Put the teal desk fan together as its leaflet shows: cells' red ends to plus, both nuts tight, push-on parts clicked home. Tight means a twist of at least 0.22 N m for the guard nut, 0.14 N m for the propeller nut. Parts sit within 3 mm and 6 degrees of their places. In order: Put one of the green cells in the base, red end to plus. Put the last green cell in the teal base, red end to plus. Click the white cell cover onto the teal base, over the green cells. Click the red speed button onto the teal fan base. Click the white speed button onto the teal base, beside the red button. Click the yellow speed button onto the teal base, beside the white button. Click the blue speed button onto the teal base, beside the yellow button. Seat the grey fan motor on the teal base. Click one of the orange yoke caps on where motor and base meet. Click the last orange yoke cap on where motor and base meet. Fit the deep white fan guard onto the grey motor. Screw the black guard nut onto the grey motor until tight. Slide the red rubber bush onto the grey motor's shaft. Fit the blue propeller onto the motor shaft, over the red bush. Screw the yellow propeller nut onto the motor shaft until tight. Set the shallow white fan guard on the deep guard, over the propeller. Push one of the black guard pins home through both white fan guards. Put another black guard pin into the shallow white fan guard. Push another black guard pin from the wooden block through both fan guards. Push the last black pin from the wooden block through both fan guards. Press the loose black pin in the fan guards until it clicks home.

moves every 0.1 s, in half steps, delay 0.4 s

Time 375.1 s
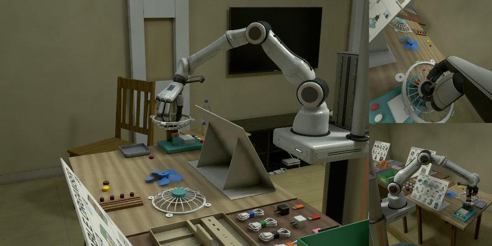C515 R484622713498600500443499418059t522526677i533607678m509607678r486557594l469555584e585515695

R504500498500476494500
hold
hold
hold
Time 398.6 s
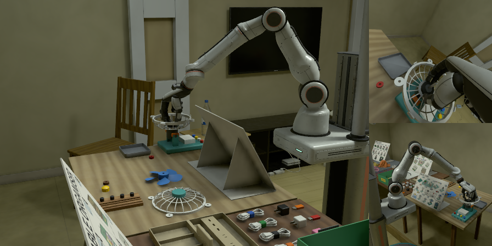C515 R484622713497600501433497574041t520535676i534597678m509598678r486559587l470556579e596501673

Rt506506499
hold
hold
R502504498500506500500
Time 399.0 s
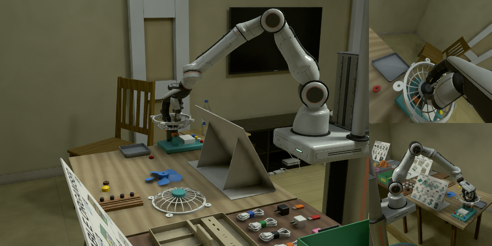C515 R485623713498600502441497580042t518534676i534597678m509598678r486558588l469556580e595501673

R500504498500512500500
R500504498498516500500
R500504500498518500500
R502504500500518500500i499498499
R504504500500514500500
Rm500496499
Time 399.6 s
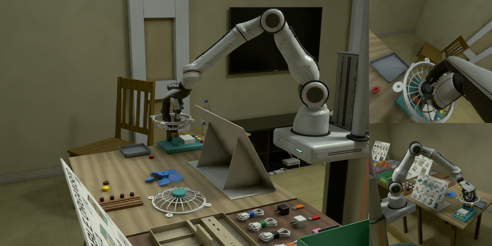C515 R485623713498600502444497583042t519534676i534597678m509598678r486558588l469556580e594502672

R504502500t501507499i500498500m500495499r500500499l501500499
hold
Rt501509499i499497500m499494499r500500498l501501498
hold
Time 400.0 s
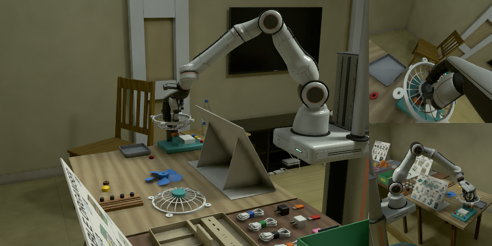C515 R484623713498600502453498588041t523535676i533596677m509598678r486558588l469556580e592503672

hold
R504504500i500497499m500494498r500500499l500500499
R504506500
Rl500500501
R504508500t501509498r499500501
Rt500510498
Rt500511498i499496499m500493498
Rt501512498
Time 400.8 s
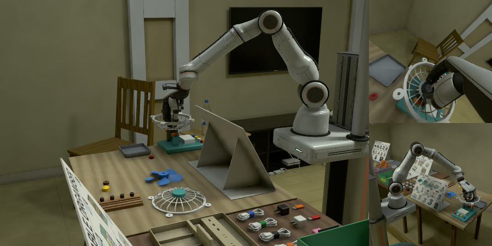C515 R484623713498600502454498589040t523535676i533596678m509598678r486558586l469557578e592503671

Rt501513497i499495499m500492498
hold
Rt501515497m499491497r500500499l501500499
R504506500500502498500
R504506500500506498500t501517496i500494499m499490497
R504506500500510500500
R504506500500516500500
R504506500500520500500m500490497r500501499l500500499
R504508500500518500500
R506506500500512500500
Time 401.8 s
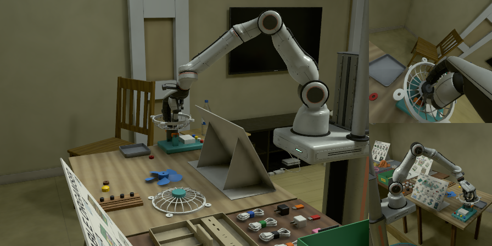C515 R484623713499600502455498589039t522536676i533595677m509598678r486558586l470557578e591503671

R506506500500508498500
hold
Rt507517497
hold
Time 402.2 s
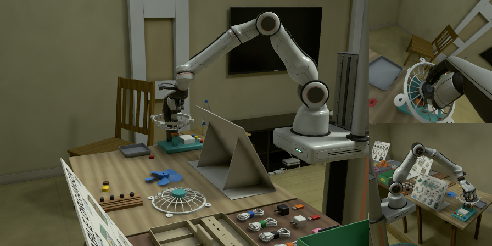C515 R484623713498600502466497594039t519536676i534594677m509598678r486559585l469557577e589505671

hold
R506508500498506500500
R504508500498510500500
R504508500498514500500t508516496m499488496
R506508500500518500500
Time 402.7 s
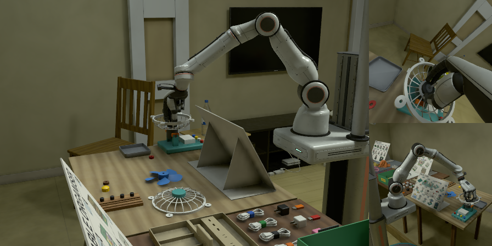C515 R484623713499600503468497595038t519537676i534594677m509598678r486559585l469557577e589505670

R506508500500516500500
R506508500500512498500
R506508500498508498500
Rt508512498i498497499m499489497l501500500
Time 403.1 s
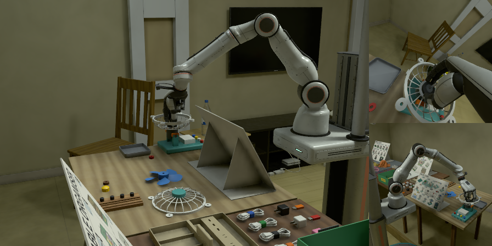C515 R484623713498600502474498596038t519537676i534594677m509598678r486559585l469557577e588506670

Rt507507499i499500500m499492498
R508508501t505503500i499502500m499494498r500499502l501500502
hold
R508508501500504500500
